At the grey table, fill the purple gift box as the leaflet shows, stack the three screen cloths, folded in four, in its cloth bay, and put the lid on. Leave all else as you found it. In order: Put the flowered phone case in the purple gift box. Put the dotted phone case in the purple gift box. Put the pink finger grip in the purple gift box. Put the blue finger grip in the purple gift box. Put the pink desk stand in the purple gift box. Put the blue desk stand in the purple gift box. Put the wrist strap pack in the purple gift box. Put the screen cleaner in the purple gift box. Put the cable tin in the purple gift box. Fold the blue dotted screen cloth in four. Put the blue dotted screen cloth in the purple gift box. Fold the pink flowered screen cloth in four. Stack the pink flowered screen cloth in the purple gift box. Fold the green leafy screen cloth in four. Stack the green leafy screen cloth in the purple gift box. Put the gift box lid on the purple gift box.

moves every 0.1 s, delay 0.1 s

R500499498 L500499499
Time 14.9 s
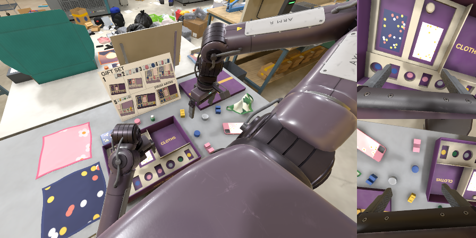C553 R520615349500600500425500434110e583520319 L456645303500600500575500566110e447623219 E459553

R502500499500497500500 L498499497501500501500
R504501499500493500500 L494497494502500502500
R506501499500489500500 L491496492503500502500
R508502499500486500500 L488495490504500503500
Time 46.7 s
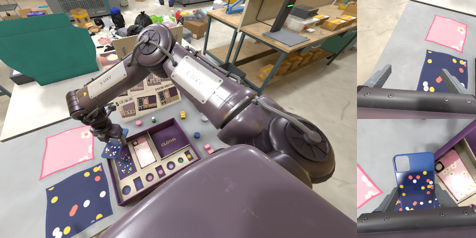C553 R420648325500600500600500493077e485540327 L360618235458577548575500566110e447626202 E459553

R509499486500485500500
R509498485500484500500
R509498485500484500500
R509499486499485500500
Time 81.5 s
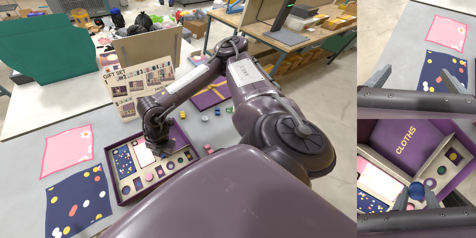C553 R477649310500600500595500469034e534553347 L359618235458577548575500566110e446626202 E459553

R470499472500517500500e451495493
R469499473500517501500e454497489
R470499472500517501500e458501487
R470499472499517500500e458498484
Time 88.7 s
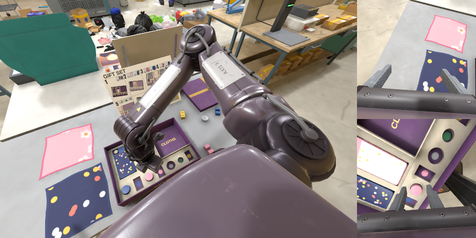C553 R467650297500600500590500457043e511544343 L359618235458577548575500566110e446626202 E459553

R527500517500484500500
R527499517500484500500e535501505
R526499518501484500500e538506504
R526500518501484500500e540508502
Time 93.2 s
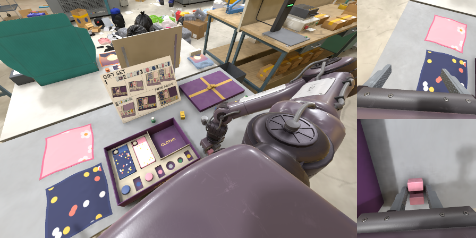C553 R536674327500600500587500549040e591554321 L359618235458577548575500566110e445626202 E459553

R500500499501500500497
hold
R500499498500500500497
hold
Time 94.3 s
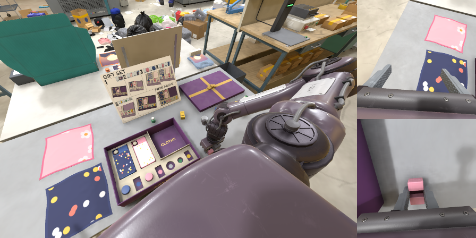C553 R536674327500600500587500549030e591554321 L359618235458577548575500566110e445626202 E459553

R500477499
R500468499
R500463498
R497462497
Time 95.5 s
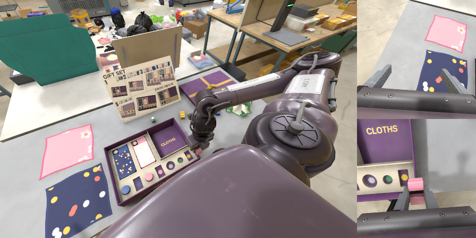C553 R517650318500600500587500549030e582554330 L359618235458577548575500566110e445626202 E459553

R461499479
R461499479e440506524
R461499479e437500519
R461499479e432490513
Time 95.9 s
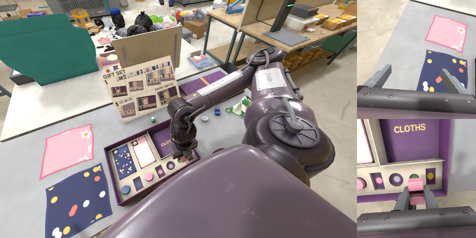C553 R497650308500600500587500549030e556558344 L359618235458577548575500566110e446626202 E459553

R461499479e434488507
R462500480e441491501
R467504482e448493495
R478513488e465502494
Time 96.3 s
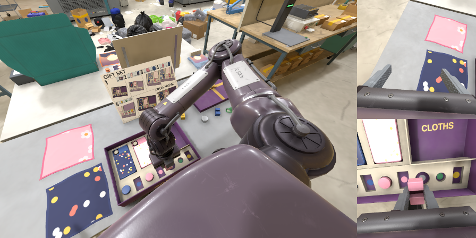C553 R480650299500600500587500549030e528555347 L359618235458577548575500566110e446626202 E459553

R489520494e482509496
R497521497e494514498
R501517499e498510499
R502509500e499506498
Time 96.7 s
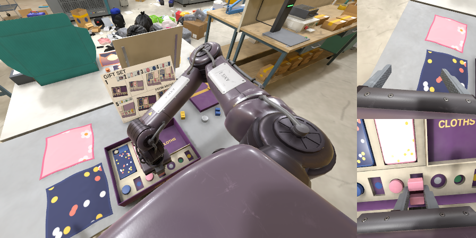C553 R473658296500600500587500549030e518557345 L359618235458577548575500566110e446626202 E459553

R501502500
hold
hold
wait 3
R502500500
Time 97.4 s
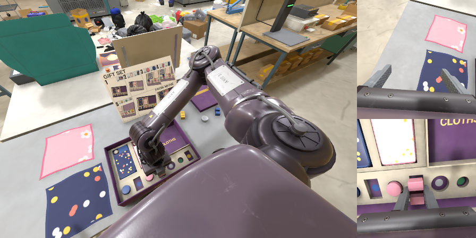C553 R473660296500600500587500549030e518559345 L359618235458577548575500566110e446626202 E459553

hold
hold
hold
R501503500
R501507500
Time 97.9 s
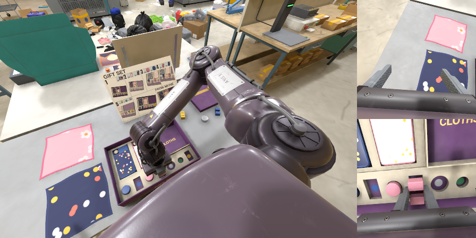C553 R474660296500600500587500549030e518559345 L359618235458577548575500566110e446626202 E459553

hold
hold
hold
R500500500
hold
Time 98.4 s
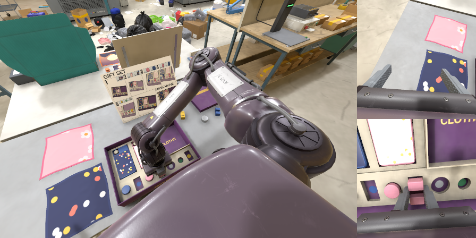C553 R474662296500600500587500549030e518560345 L359618235458577548575500566110e446626202 E459553

R501501499
R501502499
R501502499
R501502499
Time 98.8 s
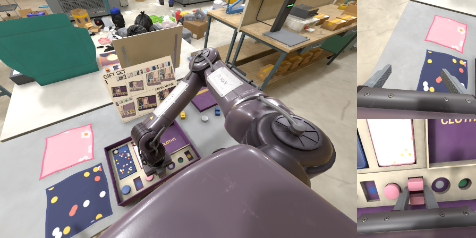C553 R474663296500600500587500549030e518560345 L359618235458577548575500566110e446626202 E459553

R501502500
R501502500
R501502499
R501503499
R501499500
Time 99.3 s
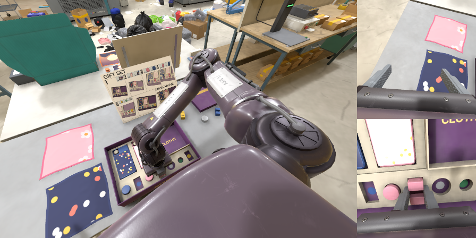C553 R474664296500600500587500549030e518561345 L359618235458577548575500566110e446626202 E459553

hold
R500500499
hold
hold
hold
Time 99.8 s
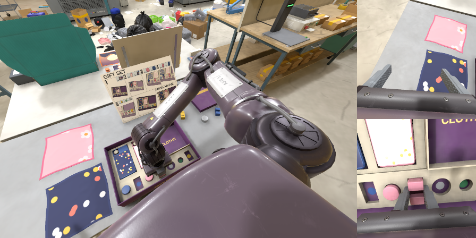C553 R474664296500600500587500549030e518561345 L359618235458577548575500566110e446626202 E459553

hold
R501500499500500500507
R501499499
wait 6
R501489500
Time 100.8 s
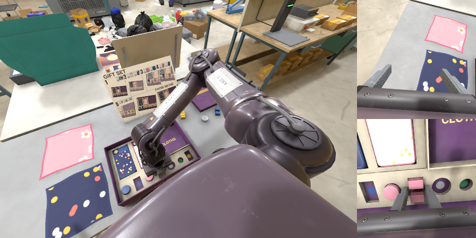C553 R474664296500600500587500549037e518561345 L359618235458577548575500566110e446626202 E459553

R501478500500500500503
R503472502
R507472506500501500500
R516479516500502500500
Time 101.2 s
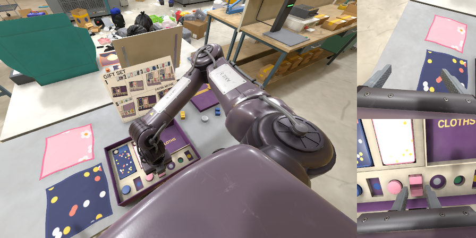C553 R474658296500600500587500549037e520557346 L359618235458577548575500566110e446626202 E459553

R524489525500504500500
R528497530500505500500
R530500532500506500503e550493499
R530500532500506500500
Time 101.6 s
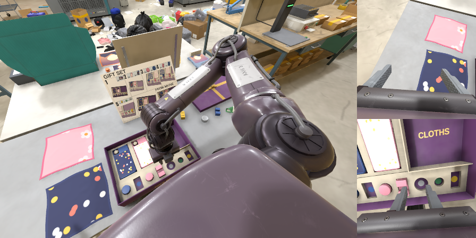C553 R483650307500600500590500544040e537552347 L359618235458577548575500566110e446626202 E459553

R530499532500505500500
R530499532500505500500
R530500532501505500500
R529500532501505500500
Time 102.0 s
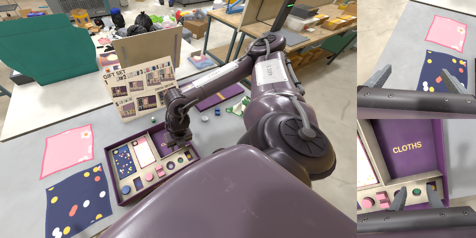C553 R494650319500600500593501537043e560551343 L359618235458577548575500566110e446626202 E459553

R529499533500506500503
R529499533500506500500
R530500532500505499505
R530500531501505499500
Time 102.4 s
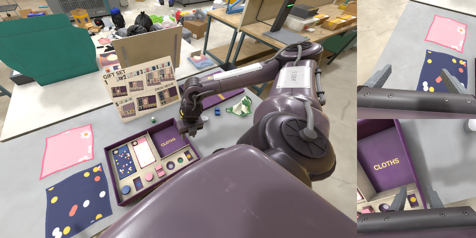C553 R509650336499600500596501528043e577551334 L359618235458577548575500566110e446626202 E459553

R529500532501505500500
R529500532500506500500
R529501532500506500500
R529503532500507500500
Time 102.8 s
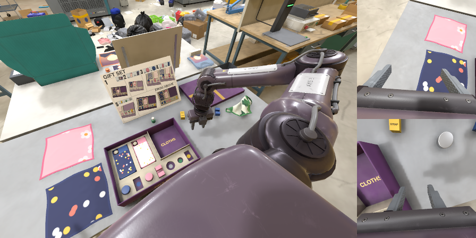C553 R520651349499600500598501521048e586552327 L359618235458577548575500566110e446626202 E459553

R528503532501507499500
R528503532501507499500
R528503532501507500500
R529503532500507500500
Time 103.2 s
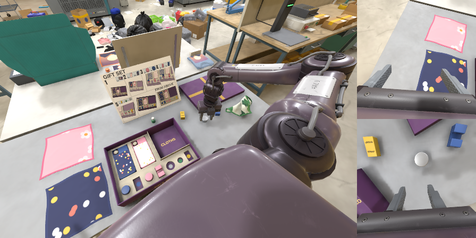C553 R533652364500600500599500511048e588553325 L359618235458577548575500566110e445626202 E459553

R529503532500507500500
R528504532501507500500
R528504531501507500500
R528503532501507500500
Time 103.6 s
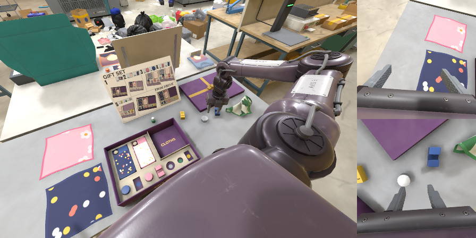C553 R547654381499600500600501498048e586553326 L359618235458577548575500566110e445626202 E459553

R526505530500506499500e483499514
R519511521500505499500e482500515
R511516512
R505518504501501500500
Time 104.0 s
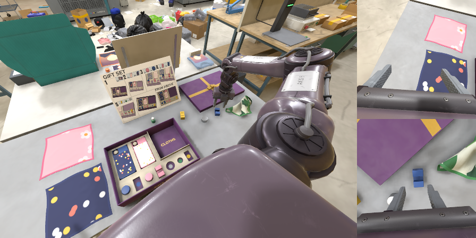C553 R558658393500600499599500489048e580553331 L359618235458577548575500566110e445626202 E459553

R501516500
R500509498
R500502498
hold
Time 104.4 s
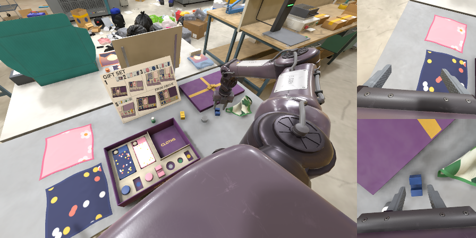C553 R560665395500600500599500488048e577554334 L359618234458577548575500566110e445626202 E459553

hold
hold
hold
R499498498
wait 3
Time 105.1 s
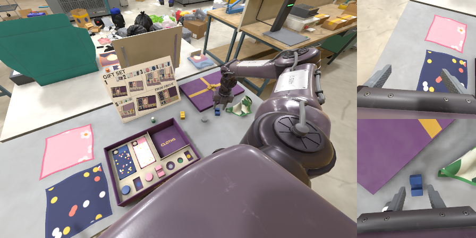C553 R559665395500600500599500488048e577554333 L359618234458577548575500566110e445626202 E459553

R499502498
R499506498500500500497
R500509498
R500511498
R500512497500500500497
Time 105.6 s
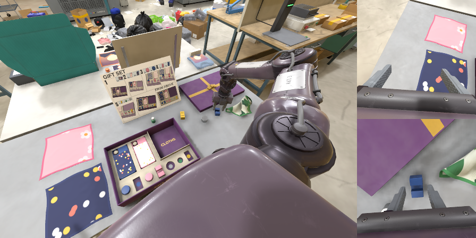C553 R559668394500600500599500488045e576555334 L359618235458577548575500566110e445626202 E459553

R500512498
R500509498500500499497
R500505498
hold
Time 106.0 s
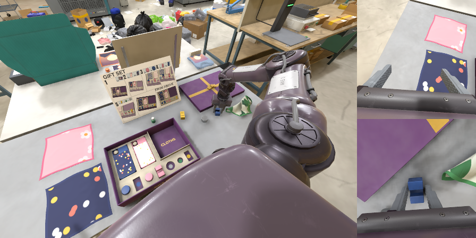C553 R559673394500600500599500488039e573557336 L359618234458577548575500566110e445626202 E459553

R500500499
R500499499
hold
R500498499500500500497
hold
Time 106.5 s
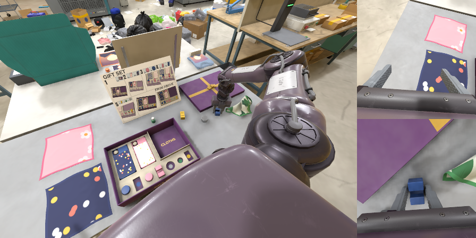C553 R559674394501600500599499488039e573558336 L359618234458577548575500566110e445626202 E459553

hold
R500499499501500500497
hold
R500499498500500500497
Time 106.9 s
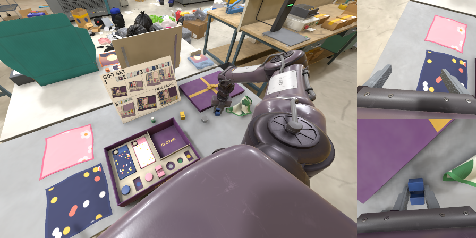C553 R559674394500600500599500488033e573558336 L359618234458577548575500566110e445626202 E459553

hold
R500499498500500500497
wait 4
R500488499
R500476499
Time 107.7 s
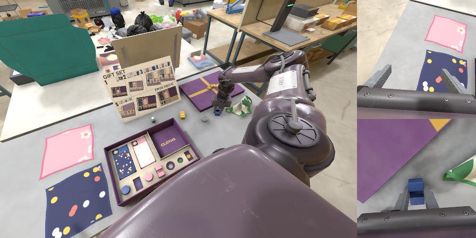C553 R559674394500600500599500488030e573558336 L359618235458577548575500566110e445626202 E459553

R500466499
R499461497
R494465492500499501500
R488472485500497501500
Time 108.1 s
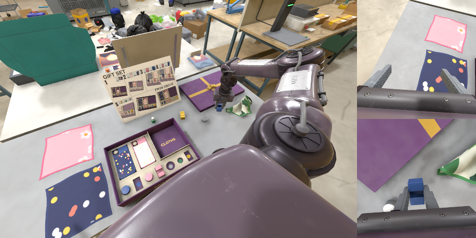C553 R559661394500600500599500488030e579554332 L359618234458577548575500566110e445626202 E459553

R480482476500495500500
R473491468500493500500
R470496465500493500500
R470497464499493500500
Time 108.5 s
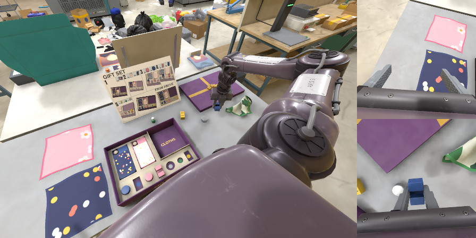C553 R551652384500600501600500496030e586553326 L359618235458577548575500566110e445626202 E459553

R471496465499493500500
R471496465500493500500
R471496464500493500500
R471496464500493500500
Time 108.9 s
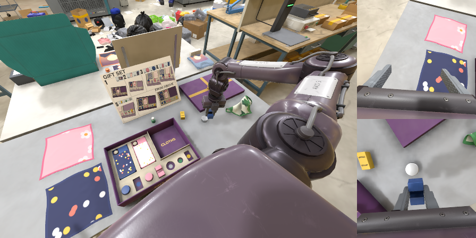C553 R539651371500600500600500505030e588553324 L359618235458577548575500566110e445626202 E459553

R470496464500493500500
R469496465500493500500
R469497466499494500500
R469499467499495501500
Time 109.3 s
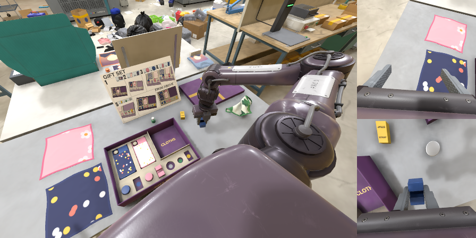C553 R524650354500600501598500517030e586553326 L359618235458577548575500566110e445626202 E459553

R468499467500495501500e479497518
R467499467500496500500e473495521 Le499501500
R466499468500496500500
R467499469500496500500
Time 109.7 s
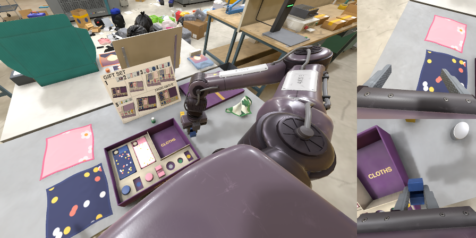C553 R510650340500600500597500524030e577552333 L359618235458577548575500566110e446626202 E459553

R467499468500496500500
R468499468500496500500
R468499468500496500500e454499518
R467499468500496501500e452499514
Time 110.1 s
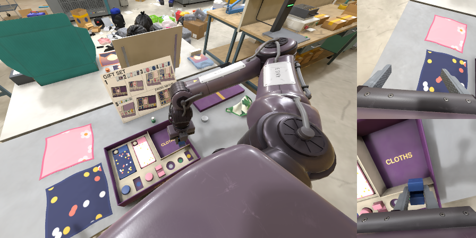C553 R498650328500600500595500530030e561552342 L359618235458577548575500566110e446626202 E459553

R467499468499496501500
R467499468499496500500
R467499468500496500500
R468499468500496500500
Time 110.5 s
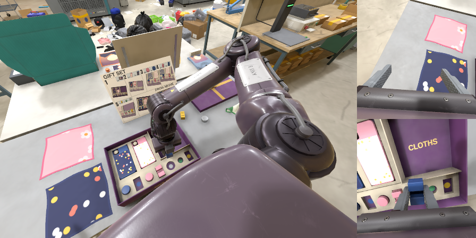C553 R481650312500600500593500536030e539552347 L359618235458577548575500566110e446626202 E459553

R468499468500496500500e447502494
R468499468500496501500e446491490
R468499469500495501500e449490486
R469500470500495500500
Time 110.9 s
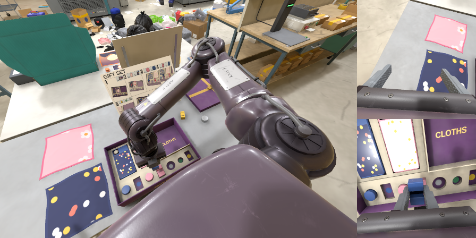C553 R466649298500600500591500542030e515552345 L359618235458577548575500566110e446626202 E459553

R469501470500496500500
R472504472500497500500
R481512481500498501500
R491520491500499501500
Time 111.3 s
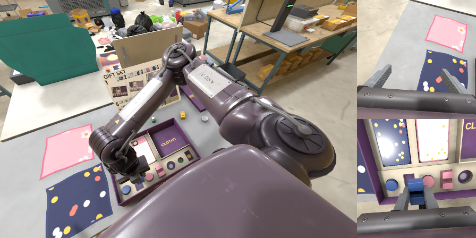C553 R453651285500600500588499548030e496554337 L359618235458577548575500566110e447626202 E459553

R499521497
R501517500
R502510500
hold
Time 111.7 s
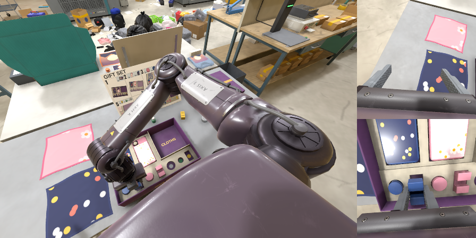C553 R450659283500600500587500548030e493559334 L359618235458577548575500566110e447626202 E459553

hold
hold
hold
hold
R502500501
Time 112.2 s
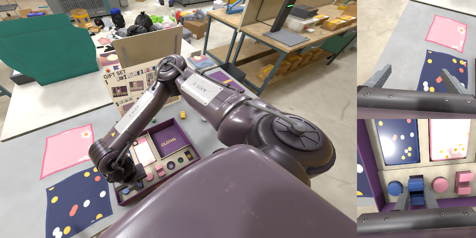C553 R450660283500600500587500548030e493560334 L359618235458577548575500566110e447626203 E459553

R503500501
hold
hold
hold
R501504500
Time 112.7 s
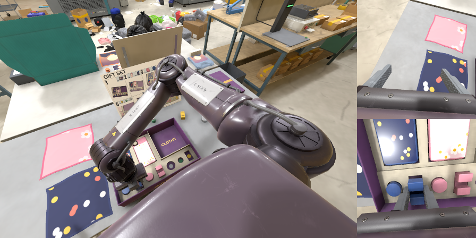C553 R450660283500600500587500548030e493560334 L359618235458577548575500566110e447626203 E459553

R500508501
R500506501
R501502500
hold
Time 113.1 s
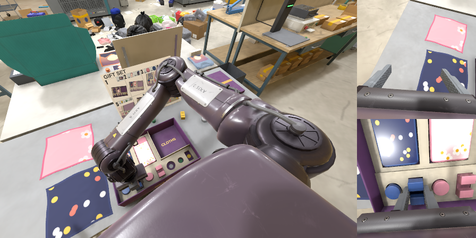C553 R450663283500600500588500548030e493561334 L359618235458577548575500566110e447626203 E459553

hold
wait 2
R501500500
R501501500
R501502500
